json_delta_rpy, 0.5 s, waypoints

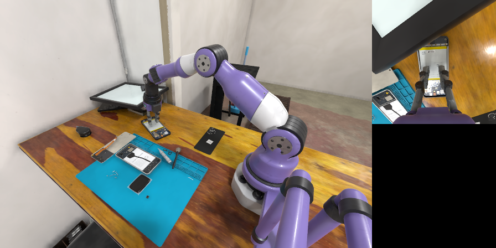R 464 -75 34, 19 -9 -98, -40 -92 0, 20. Camera 46 326 422, 43 -69 -59, -85 -53 0

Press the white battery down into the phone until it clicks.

{"arm": {"position": {"x": 0.4, "y": 0.0, "z": -17.9}, "rotation": {"roll": 0.0, "pitch": 0.0, "yaw": 0.5}}}
